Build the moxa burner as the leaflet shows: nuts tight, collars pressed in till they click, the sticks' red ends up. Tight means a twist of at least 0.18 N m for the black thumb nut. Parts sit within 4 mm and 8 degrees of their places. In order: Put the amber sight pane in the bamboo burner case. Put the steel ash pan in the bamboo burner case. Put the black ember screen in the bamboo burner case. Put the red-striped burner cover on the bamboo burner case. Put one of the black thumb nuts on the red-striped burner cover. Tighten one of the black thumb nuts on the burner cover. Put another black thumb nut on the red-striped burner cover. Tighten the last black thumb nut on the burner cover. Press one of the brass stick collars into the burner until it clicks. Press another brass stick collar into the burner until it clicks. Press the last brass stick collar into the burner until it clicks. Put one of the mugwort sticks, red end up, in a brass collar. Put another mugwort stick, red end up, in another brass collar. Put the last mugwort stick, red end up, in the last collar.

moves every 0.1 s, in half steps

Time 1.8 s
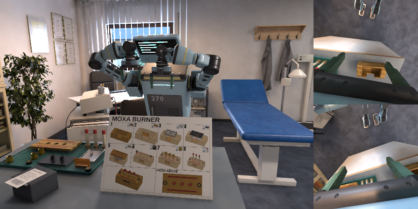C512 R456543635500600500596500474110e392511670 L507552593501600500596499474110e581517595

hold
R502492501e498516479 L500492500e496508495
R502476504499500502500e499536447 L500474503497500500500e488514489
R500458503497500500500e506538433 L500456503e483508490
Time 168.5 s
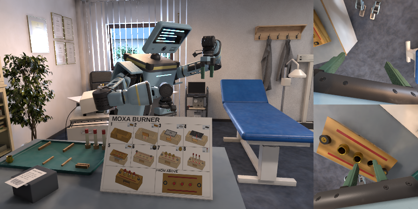C512 R508597530500600500420500440038e433554531 L578539611500600500562500578110e604517675

R403482494
R397486492
R397488492
R397490492
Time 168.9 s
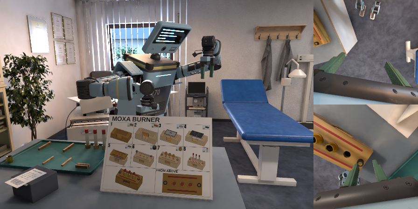C512 R485594528501600500420500440038e411542538 L578539611500600500562500578110e604517675

R399490494
R396492494
R396494494e431436576
R397494492
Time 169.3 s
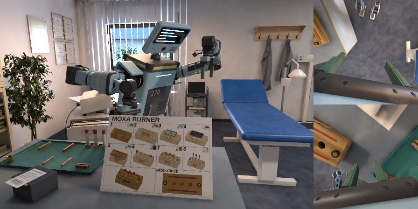C512 R462593527500600500420500440038e393527553 L578539611500600500562500578110e604517675

R397496492
R397498492
R397498492
R397500492e468476568
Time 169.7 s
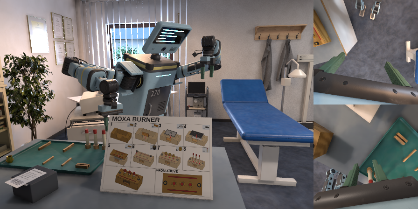C512 R440592525501600500420500440038e383516570 L578539611500600500562500578110e604517675

R403502494
R422504496
R445504497
R472502497
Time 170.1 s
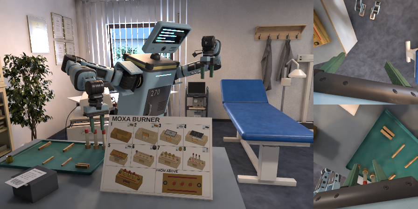C512 R424593524501600500420501440038e379513581 L578539611500600500562500578110e604517675

hold
hold
hold
B496499502
B486497508
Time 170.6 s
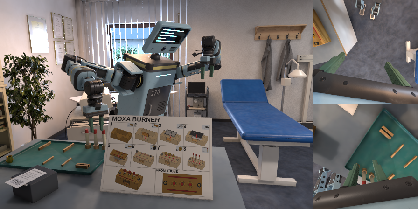C512 R424593524500600500420500440038e379513581 L578539611500600501562500579110e603517676

B472495517
B458492525
B448489530
B444488532
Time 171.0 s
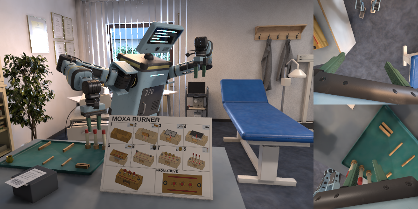C512 R419593528500600500424500434038e370513581 L567539625500600500556500583110e587517692

B445488532
B450489530
B458491525
B470494518
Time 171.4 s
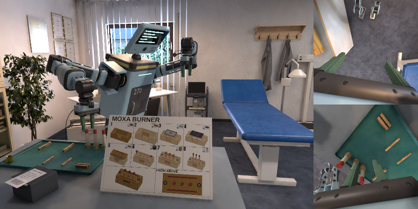C512 R410593532501600500431500428038e357513581 L548539643500600500549500587110e564517710

B485497509
hold
hold
hold
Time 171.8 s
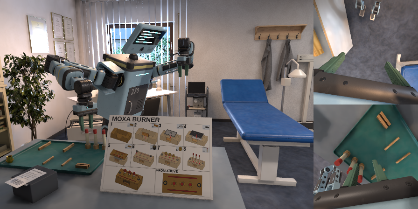C512 R410593532500600500432500427038e355513581 L546539645500600500547500588110e560517713

hold
hold
hold
hold
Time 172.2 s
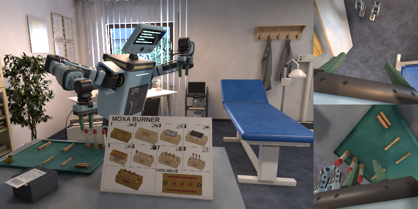C512 R409593532501600500432500427038e355513581 L546539645500600500547500588110e560517713

hold
hold
R496500499
R473496493500496500500
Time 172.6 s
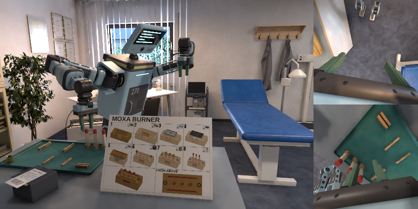C512 R409593532500600500432500427038e355513581 L546539645500600500547500588110e560517713

R446492486500494500500
R420498482500490500500
R402506479500486500500
R394514476500484500500e479514532
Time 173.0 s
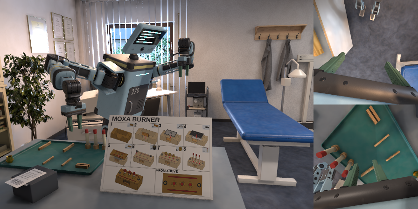C512 R393593528501600500438501422038e351512588 L546539645500600500547500588110e560517713

R395520474500484500503e482520524
R397524475499484502500e487522515
R399524476499484502500e489522509
R399526476499482502500e490526503
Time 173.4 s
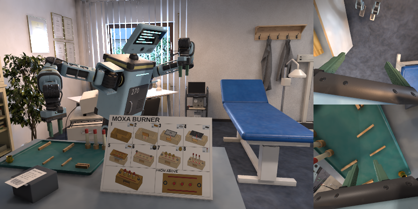C512 R371598522501600500448501415041e348517592 L546539645500600500547500588110e560517713

R397530475500482500500e494530495
R400532475500482500500e495534489
R400532475499482502500e499538484
R399532476500482503500e502542480
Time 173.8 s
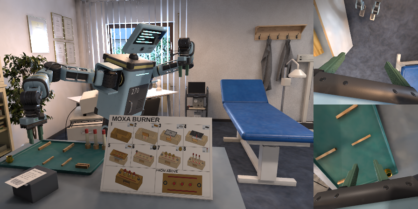C512 R348605517501600500460501409041e347525590 L546539645500600500547500588110e560517713

R402534476500484503500
R404534475499486502500
R409536476499486502500
R425530481499488502500
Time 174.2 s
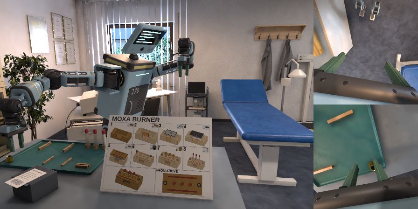C512 R327613512501600500470500405041e350536582 L546539645500600500547500588110e560517713

R446522486500492500500
R471512492
hold
hold
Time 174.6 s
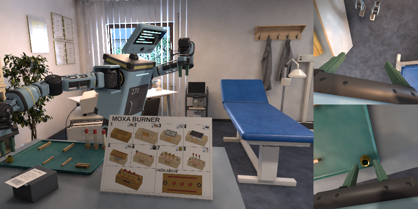C512 R320616510501600500474501404041e353542576 L546539645500600500547500588110e560517713

R500498500499500502500
hold
R500506500
R500518503
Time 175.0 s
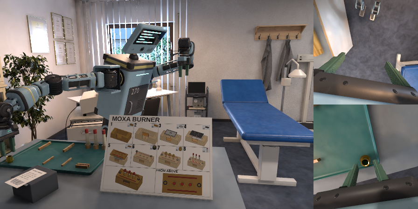C512 R320617510500600500474500404041e353541577 L546539645500600500547500588110e560517713

R500524503
R499524502
R500522500
R500522500
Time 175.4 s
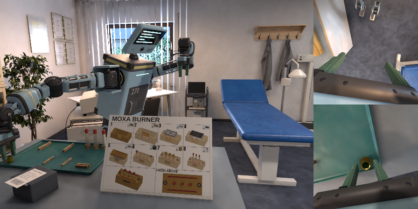C512 R319622510500600500474500404041e353545576 L546539645500600500547500588110e560517713

R500516500
hold
R500502500
hold
hold
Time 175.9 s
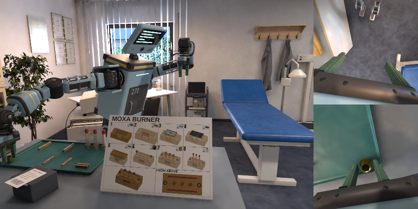C512 R320624510500600500474500404041e354546576 L546539645500600500547500588110e560517713

R500500500500500500477
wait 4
R500500500500500500492
hold
hold
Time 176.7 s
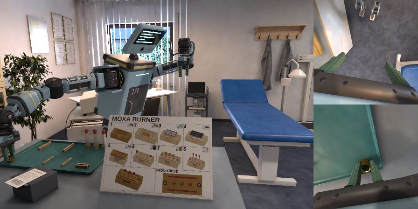C512 R320624510500600500474500404024e354546576 L546539645500600500547500588110e560517713

R510486500
R525472503500502500500
R554468507500506500500e477456535
R582470510500508500500e478452538
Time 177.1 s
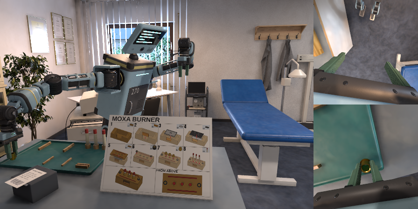C512 R326619511500600500472500404024e351540580 L546539645500600501547500588110e560517713

R598470511500508500500e484450533
R601470511500510500500e491454523
R603472510501510498500
R603472510500510497500
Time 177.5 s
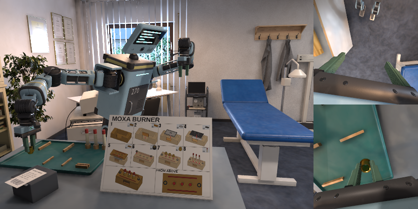C512 R347613513499600500465500406024e348529585 L546539645500600501547500588110e560517713

R601472511500512497500
R601472511501512498500e507476497
R603474510501510498500e509482491
R603474510501510498500e509482487
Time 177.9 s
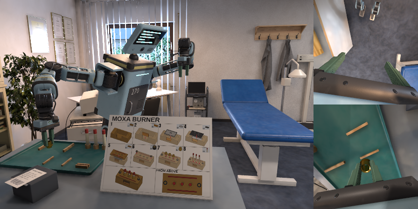C512 R370607516500600500458500409024e350523585 L546539645500600501547499588110e560517713

R603474510500512500500e513484482
R601476511500512500500e516488477
R602478512500512500500e517494473
R602476509500512497500
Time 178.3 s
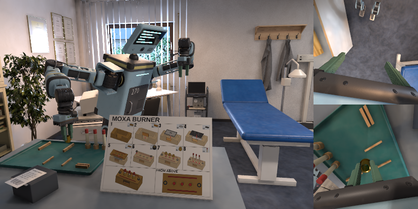C512 R392601519499600500450499414024e353520580 L546539645500600501547500588110e560517713

R602478509501512498500
R602480512500514500500
R603478510500514500500
R603480510500512500500e531520453
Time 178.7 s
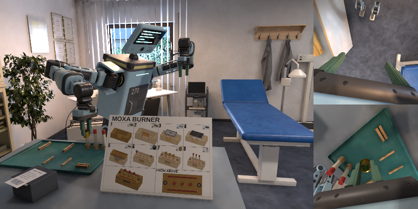C512 R414596522500600500441499419024e359520571 L546539645500600501547500588110e560517713

R602482512501512498500
R602482512501512498500
R603484510500512500500
R605486512500512500500
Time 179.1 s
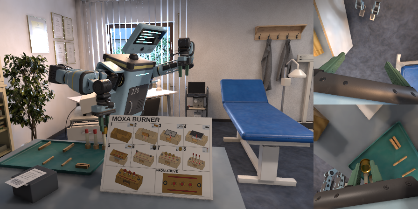C512 R437592524500600500434500425024e369526559 L546539645500600500547500588110e560517713

R605488512500512500500
R605490512498512499500
R603494510498512499500
R603496510500510500500
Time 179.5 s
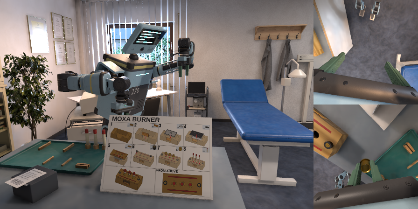C512 R460590527500600500427500431024e386536548 L546539645500600501547500588110e560517713

R605498512500510500500
R605502512498510499500
R605510512498510499500e598534477
R602518512500510500500e598528484
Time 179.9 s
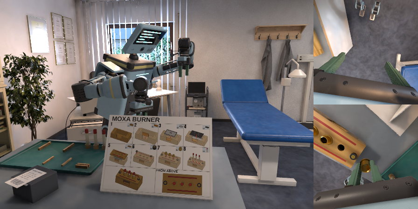C512 R483590530500600500422500437024e407547541 L546539645500600501547499588110e560517713

R598528511500510500500e595532492
R586540510498508499500
R564542507498506499500
R539536504498504499500
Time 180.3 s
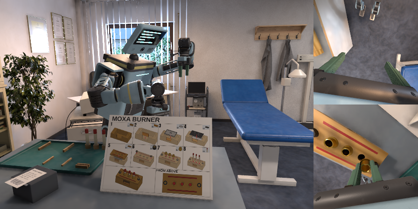C512 R502598532500600500419500442024e426553540 L546539645500600501547500588110e560517713

R519522501
hold
hold
hold
R499502502
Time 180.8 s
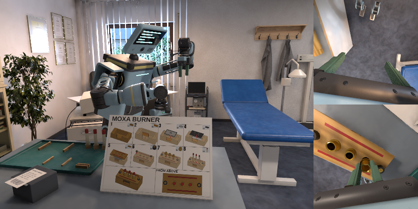C512 R504600532500600499418500443024e428555541 L546539645500600500547500588110e560517713

R500508500
R500510500
R500510500501502498500
R500510500
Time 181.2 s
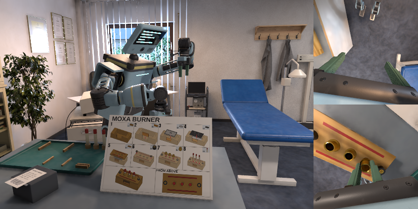C512 R504602532500600500418500443024e427555541 L546539645500600500547500588110e560517713

R500510500
R500510500
R500510500
R500508500
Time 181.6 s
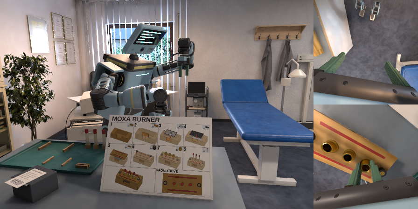C512 R504605532501600500418501443024e427556541 L546539645500600500547500588110e560517713

R500506500
R500506500
R500506500
R500504500
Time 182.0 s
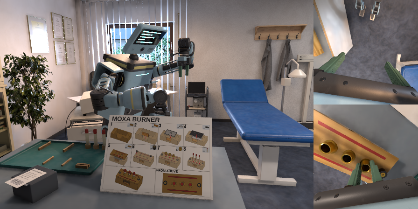C512 R504606532501600500418501443024e427556541 L546539645500600500547500588110e560517713

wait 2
R500510500
R500514500
R500520500
R500524500
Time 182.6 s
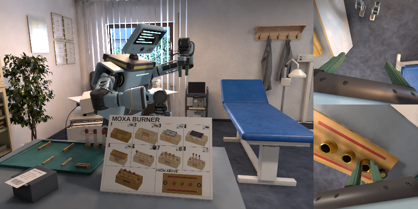C512 R504606532501600499418501443025e427556541 L546539645500600500547500588110e560517713

R499526502
R497526500
hold
R498526499
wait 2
R498518499
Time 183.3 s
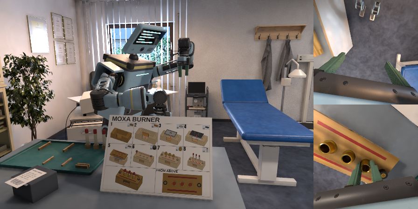C512 R504606532501600499418501443024e427557541 L546539646500600500547500588110e560517713

R498510499
R498504499
R498498499
R498496499
hold
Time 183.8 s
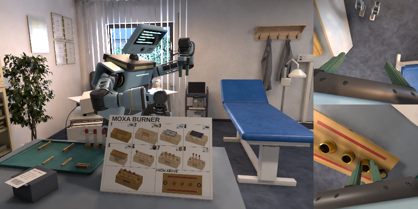C512 R504606532501600499418501443024e427557541 L546539645500600500547500588110e560517713

hold
hold
hold
R500500500500500500500
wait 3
R500500500500500500514
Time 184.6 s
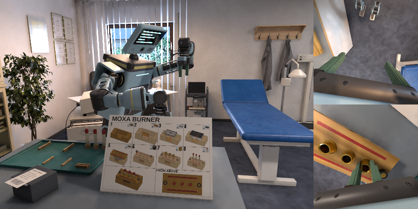C512 R504606532501600499418501443024e427557541 L546539645500600500547500588110e560517713

hold
hold
hold
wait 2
R499480502502500501500
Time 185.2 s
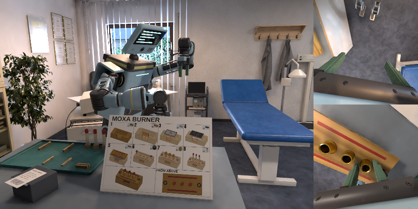C512 R504606532501600499418501443038e427557541 L546539645500600500547500588110e560517713

R496460502
R474456506
R446466510
R421472514500500503500
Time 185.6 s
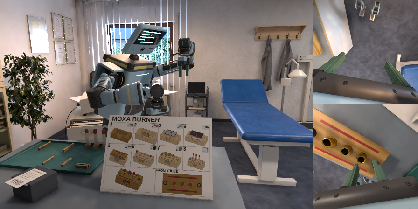C512 R498598534501600500418501443038e421553540 L546539645500600500547500588110e560517713

R408476518
R403480519
R402484520502500501497
R400486519
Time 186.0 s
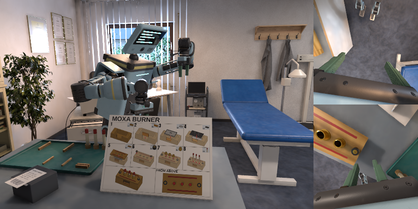C512 R477593537500600500418500443035e401545542 L546539645500600500547500588110e560517713

R400488519
R400492519
R399496521
R399498521e410444563
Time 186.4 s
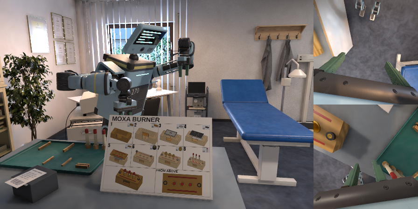C512 R455592541500600500418500443035e379532552 L546539645500600500547500588110e560517713

R402502520502500501500
R403508519
R407512517
R428514515
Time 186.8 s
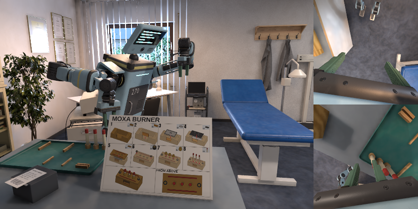C512 R434593545500600500418500443035e363521568 L546539645500600500547500588110e560517713

R451514509
R475510504
hold
hold
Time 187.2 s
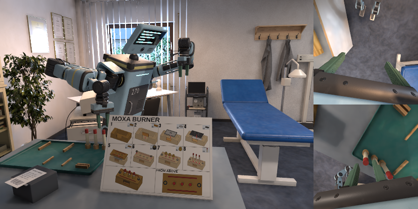C512 R427596547499600500418500443035e359518573 L546539645500600500547500588110e560517713

hold
hold
R499516502
R496532505498500499500e500508497
R496534505
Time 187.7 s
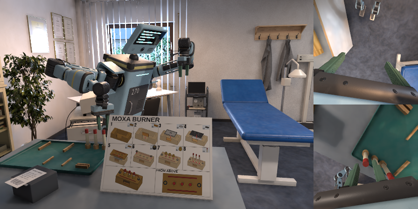C512 R427599547499600500418500443035e359518573 L546539645500600500547500588110e560517713

R499530502
R500528500
R500526500
R500516500
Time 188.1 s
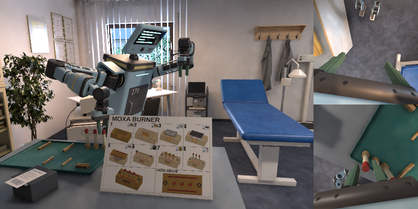C512 R427605547500600500418500443035e360519571 L546539645500600500547500588110e560517713

hold
hold
R500500500500500500477
hold
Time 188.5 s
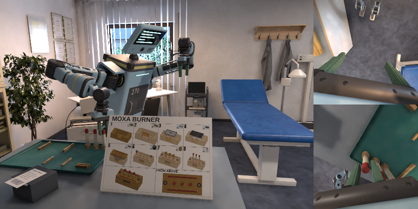C512 R427606547500600500418500443021e360520571 L546539645500600500547500588110e560517713

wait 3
R500500500500500500494
hold
hold
R500478500
R503458500
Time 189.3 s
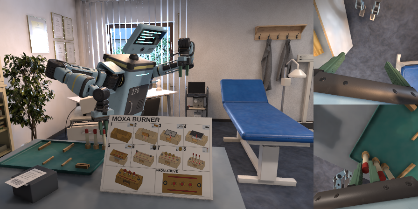C512 R427604547500600500418500443017e360519571 L546539645500600501547500588110e560517713

R514450498500502500500
R529450494500504500500
R558452488500510500500e526524460
R583454484500516500500e550540435
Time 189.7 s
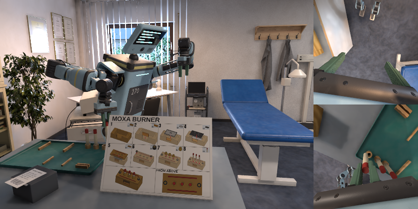C512 R434593546500600499415500447017e362520568 L546539645500600500547500588110e560517713

R599458482502518501500e570550420
R604462482500520500500
R606468483500522500500
R604472482500522500500
